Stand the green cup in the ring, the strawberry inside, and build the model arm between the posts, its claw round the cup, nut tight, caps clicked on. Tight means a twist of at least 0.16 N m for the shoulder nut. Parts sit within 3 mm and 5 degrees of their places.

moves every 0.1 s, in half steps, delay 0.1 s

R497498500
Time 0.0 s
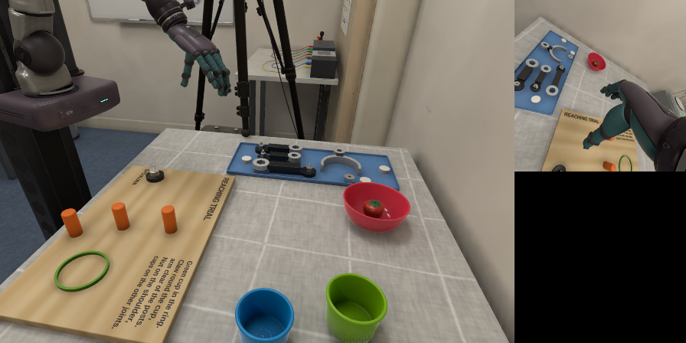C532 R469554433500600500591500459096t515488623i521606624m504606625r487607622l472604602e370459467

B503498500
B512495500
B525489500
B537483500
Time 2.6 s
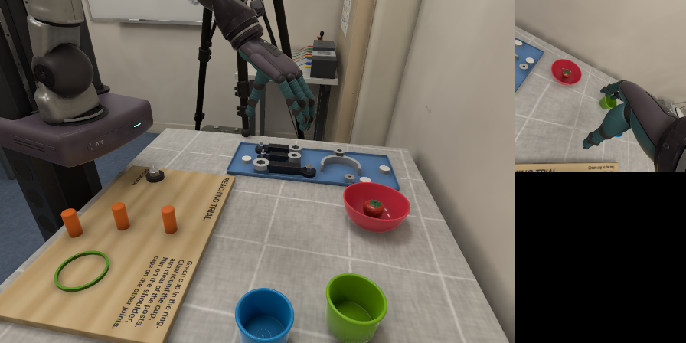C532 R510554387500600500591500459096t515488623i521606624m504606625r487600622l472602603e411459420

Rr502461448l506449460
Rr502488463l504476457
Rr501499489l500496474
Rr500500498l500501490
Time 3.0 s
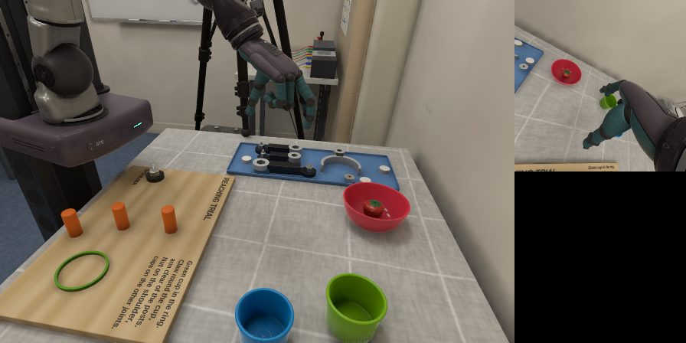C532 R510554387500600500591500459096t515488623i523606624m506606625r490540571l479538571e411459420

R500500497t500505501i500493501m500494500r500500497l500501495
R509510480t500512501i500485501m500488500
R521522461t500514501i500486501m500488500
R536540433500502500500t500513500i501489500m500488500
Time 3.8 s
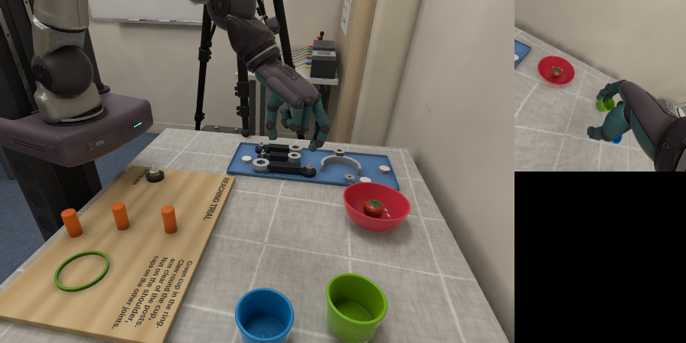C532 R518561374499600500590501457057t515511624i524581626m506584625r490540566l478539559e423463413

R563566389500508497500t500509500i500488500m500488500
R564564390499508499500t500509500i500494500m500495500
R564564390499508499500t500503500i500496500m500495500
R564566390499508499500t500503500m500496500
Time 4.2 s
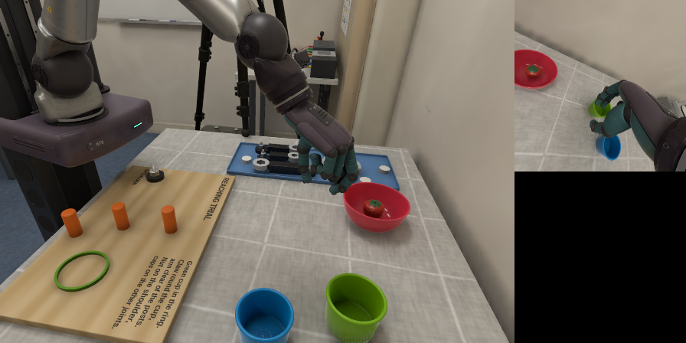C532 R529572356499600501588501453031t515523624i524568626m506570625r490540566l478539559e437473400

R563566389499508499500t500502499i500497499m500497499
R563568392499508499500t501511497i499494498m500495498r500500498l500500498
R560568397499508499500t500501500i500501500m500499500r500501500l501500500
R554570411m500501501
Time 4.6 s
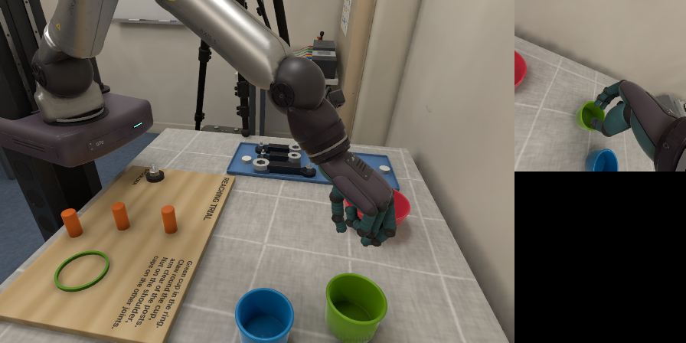C532 R540583337499600500586501449021t515529623i524564625m506566624r490540566l478539559e449488389

R543568426500504497500i500503501r500500501l500500501
R530564450500504497500
R518558469
R507540488
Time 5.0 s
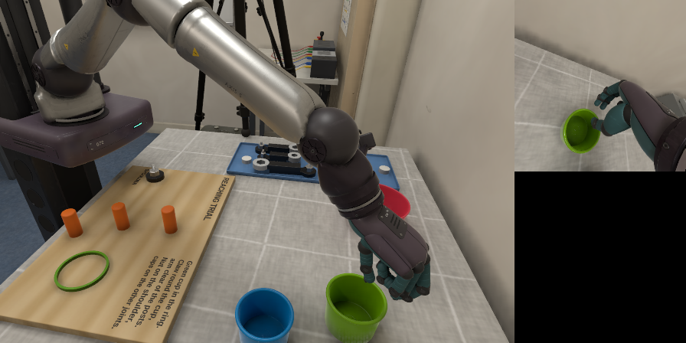C532 R548595324499600501585501447024t515527624i524566626m506566625r490540566l479539559e456505380

hold
hold
hold
hold
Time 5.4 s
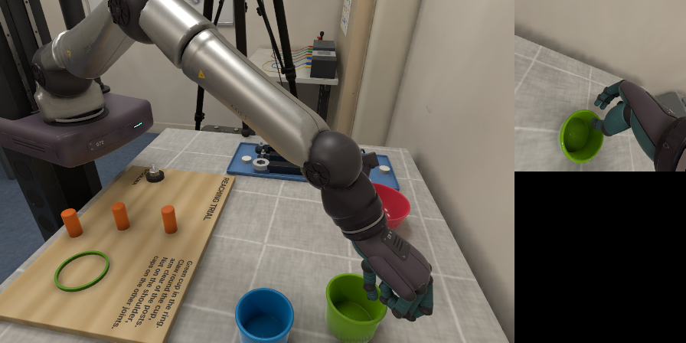C532 R549600322500600501584500446025t515527624i523566626m506566625r490540566l478539559e458509379

hold
hold
R497496500
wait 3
R497512503
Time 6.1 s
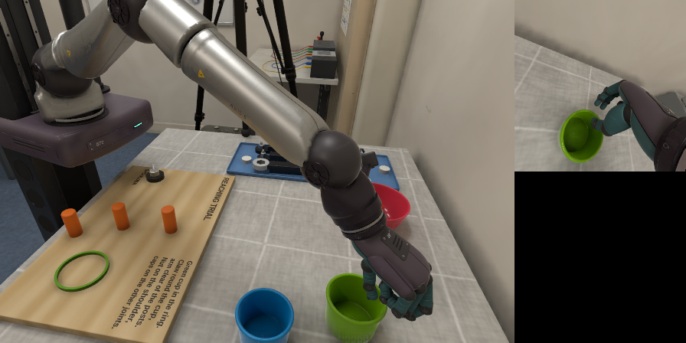C532 R549600322500600501584500446025t515527624i523566626m506566625r490540566l478539559e458509379

R497526503
R497538503
R499540501
R499538501
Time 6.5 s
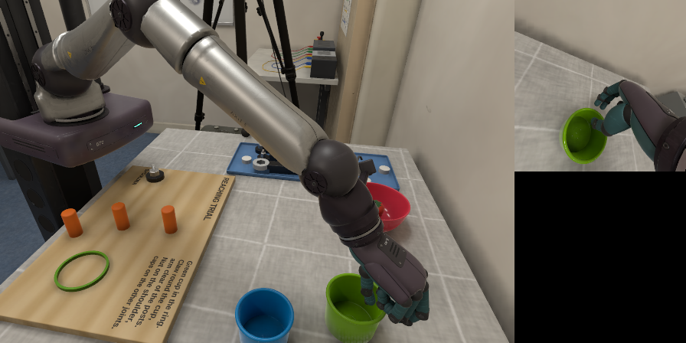C532 R549604323500600501584500446025t515527624i523566626m506566625r490540566l478539559e459511378

R499530501
R499518501
R499508501
hold
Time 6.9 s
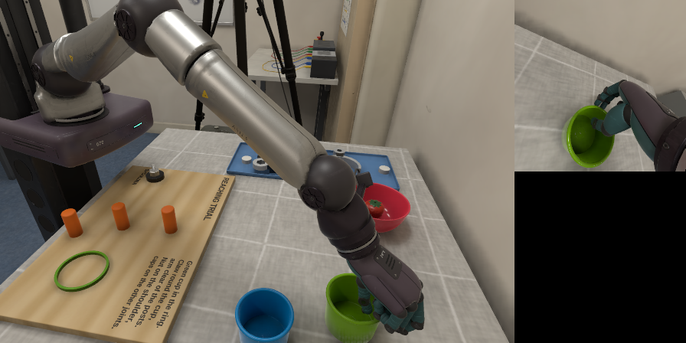C532 R549609323500600501584500446025t515527624i523566626m506566625r490540566l478539559e460514378

hold
Rt500505500i500495500m500495500
hold
Rt500505500i500494500m500495500
Rt500504500i500494500m500495500
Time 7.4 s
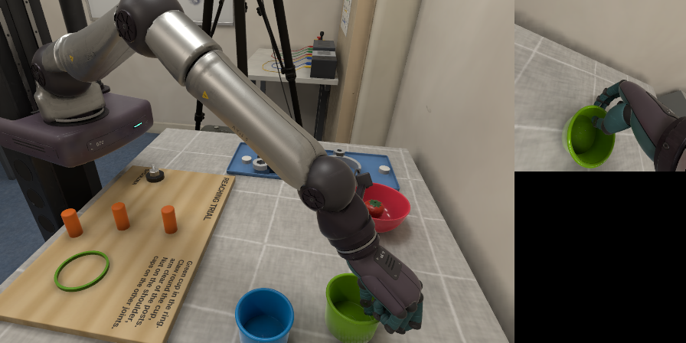C532 R549610323500600501584500446016t515531624i523562626m506562625r490540566l478539559e460514378

Rt500504500i500494500m500495500
Rt500504500i500494500m500494500
Rt500504500i500494500m500494500
Rt500504500i500495500m500494500
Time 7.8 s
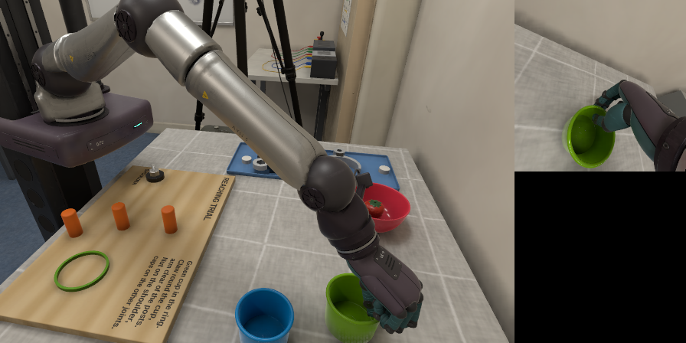C532 R549610323500600501584500446004t515536624i524555626m507555626r490540566l478539559e460514378

Rt500504500
Rt500501500i500497499m500499499
Rt501511496i498493497m499495497r500500498l500500499
Rt502521491i497489495m499490494r500500497l501500497
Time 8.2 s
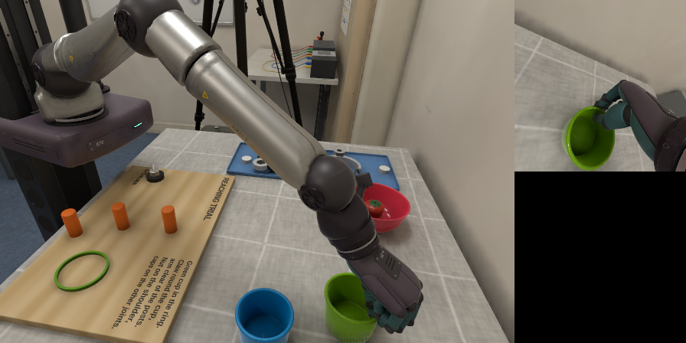C532 R549609323500600501584500446000t515537625i524551626m507552625r490540566l478539559e460514378

R499494501t503528487i496486494m499487493r500500497
R499476501i496486494r500500497l501501497
R497450500r500500497
R494416500r500500497l500500498
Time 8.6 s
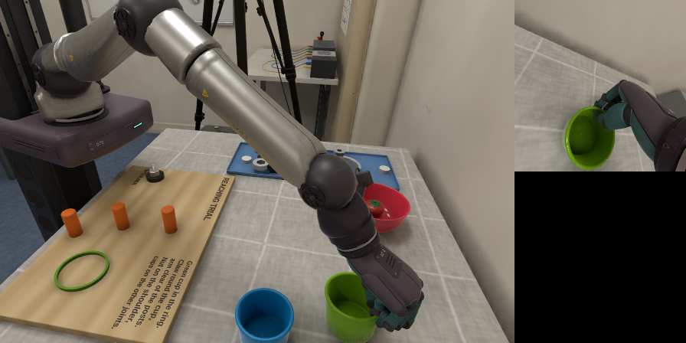C532 R549608323500600501584500446000t515539624i524550626m502549624r490540562l479540556e460514378

R486392502i496485493r500500497l500500498
R467380506
R443384512i498484493r500501497l500501498
R413408518
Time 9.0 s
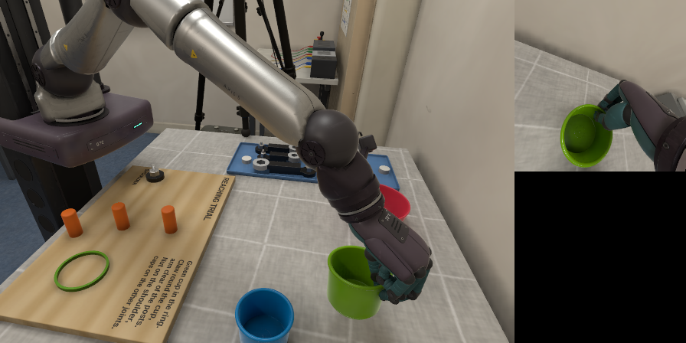C532 R546591323500600500584500446000t514540624i517552626m502548624r491540559l479540553e456504380

R389434522
R372464524t501527487m503491495r499501499l500501499
R366482527
R363494527
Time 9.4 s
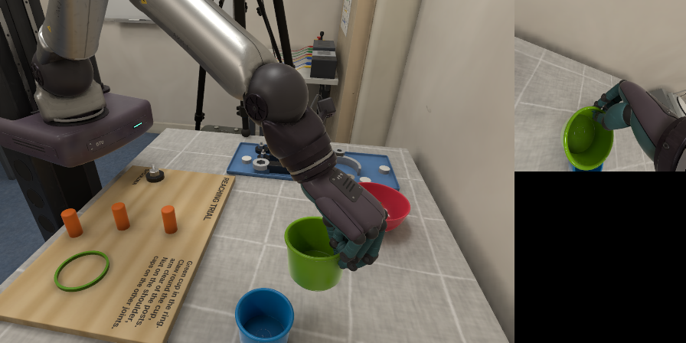C532 R529581327501600500584499446000t516539624i526549625m503549624r490541557l478541552e443486383

R362496528t500527487r500501499l500500499
R360498527
R360498527
R360500527
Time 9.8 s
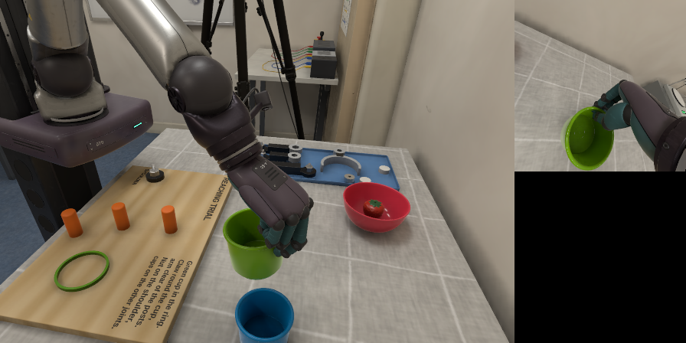C532 R506580331501600500584500446000t516539624i526549625m504549625r490542556l478542551e428475384

R362500528
R362500528
R362498528
R360498526
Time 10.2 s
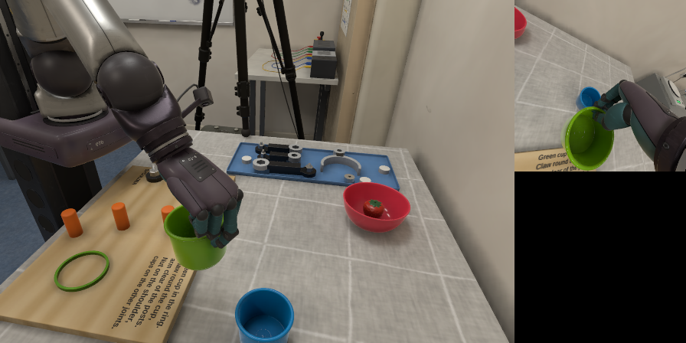C532 R484580335501600500584500446000t516539624i526549625m504549625r490542556l478542551e410468385

R360498526
R363500527
R366500527
R368500525t499527487i493485493r500501500
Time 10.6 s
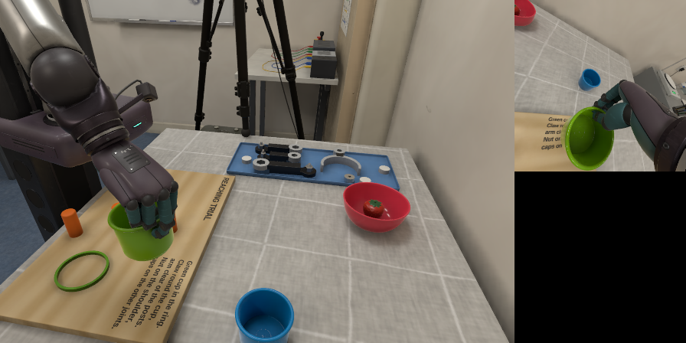C532 R461580339500600500584500446000t516539624i526549625m504549625r490542556l478542551e391465388

R369500524500500500500
R386504522
R409510517
R432514512
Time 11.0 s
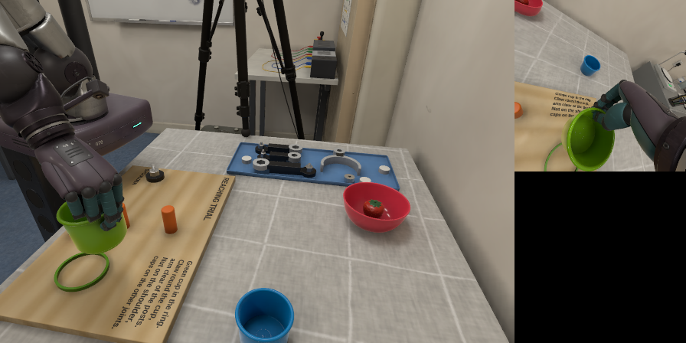C532 R441581343501600500584499446000t516538624i526548625m504549625r490543556l478542551e372465394

R442516511e460508516
R446524510e473506509
R447542511e468518489
R454560510
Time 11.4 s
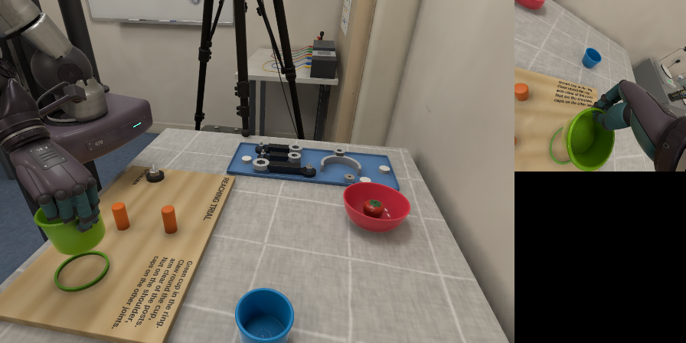C532 R431584345501600500584499446000t516538624i526548625m504549625r490543556l478542551e363467397

R470566506t499528487i493485493
R484558504
R496536501
R499516501500500503500
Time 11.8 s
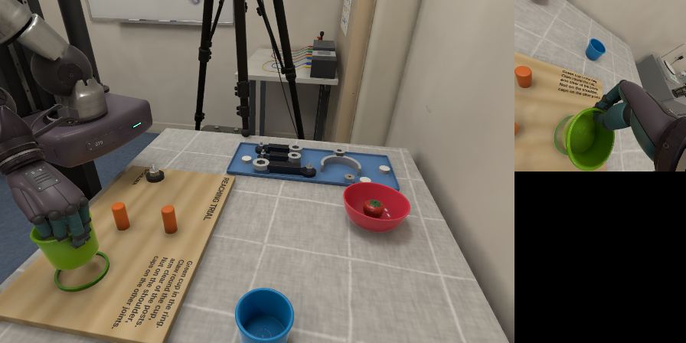C532 R426594346501600500584500446000t515539624i523549625m504549625r490543556l478542551e356473390

Ri497486493
hold
hold
hold
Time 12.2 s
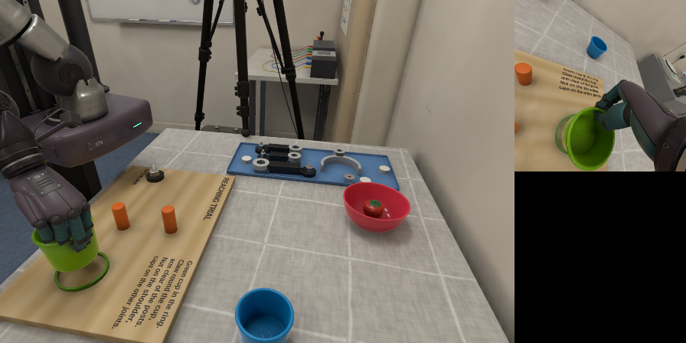C532 R426595346500600500584500446000t514539624i522550625m504549625r490543556l478542551e356474387

hold
hold
R503500500
hold
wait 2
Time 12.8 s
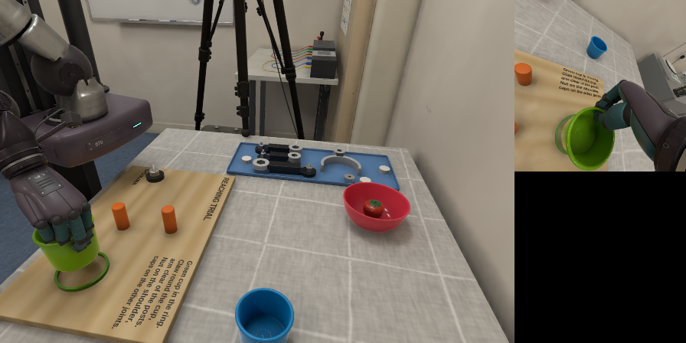C532 R426595346500600500584500446000t514539624i522550625m504549625r490543556l478542551e357474387

R501514499501500501500t499528486
R503526497501500504500
R506536497501500507500
R504536499501500507500
R503530500
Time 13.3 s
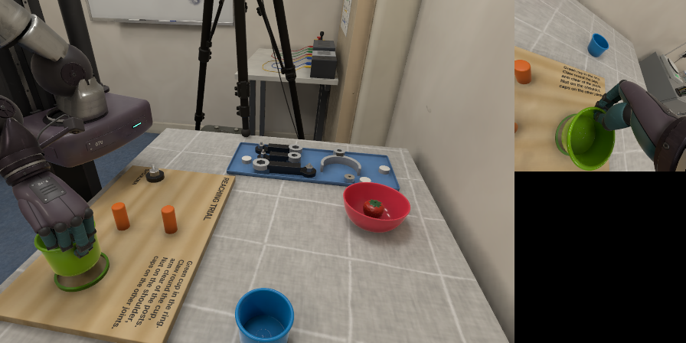C532 R427599345498600501584502446000t514539624i522550625m504550625r490543556l478542551e358475383

R501522501
R500518500
R501514501
R501514501
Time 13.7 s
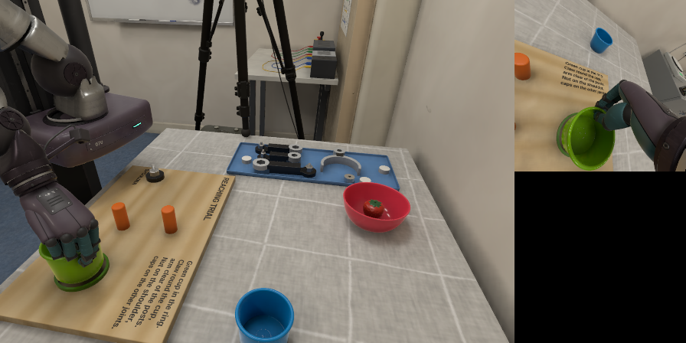C532 R427603345496600501584504446000t514539624i522550625m504550625r490543556l478542551e360477379

R500514503
R499510501
hold
hold
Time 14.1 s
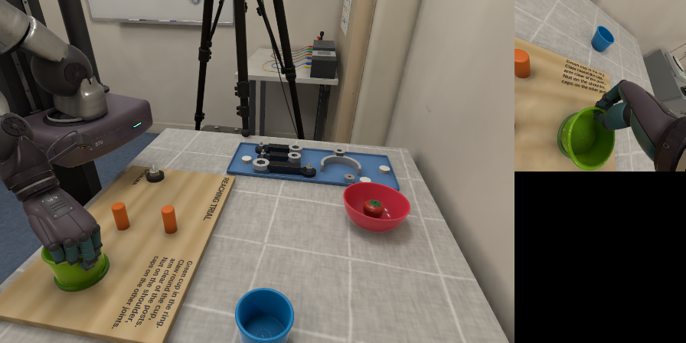C532 R427605345496600501584504446000t514540624i522550625m504550625r490543556l478542551e359479376

hold
Rt499514495i499492497m501494497
R500500500t500499500i500499500m500499500
Rt500498500i500502500m499502500
Rt500497500i500504500m499504500
Rt500493500i500511500m500511500r500499502l500499501
